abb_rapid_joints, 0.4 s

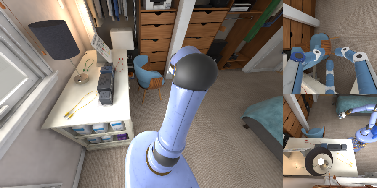R joints 30 13 -2 106 -24 22 -148, 522 -338 203, 46 -48 -75, -53 53 -66, 25, tips 0 -21 146, 18 10 146, -18 10 146. Torso joints 409. Base. Camera 14 125 656, 63 -22 -75, -33 -95 0
MoveAbsJ [30.4,12.5,-1.9,106.2,-24.1,22.3,-147.7], vmax, fine, tool0;
g_MoveTo 25.3;
Set_thumb [0.0,-20.8,146.4];
Set_index [17.9,10.2,146.4];
Set_middle [-17.9,10.2,146.4];
Set_torso [408.5];
Set_base [0.0,0.0,0.0];

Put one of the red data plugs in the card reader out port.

MoveAbsJ [30.6,12.7,-1.8,106.0,-23.9,22.3,-147.9], vmax, fine, tool0;
g_MoveTo 25.7;
Set_index [18.4,10.5,146.4];
Set_middle [-18.4,10.5,146.4];
Set_base [3.0,-15.6,1.3];
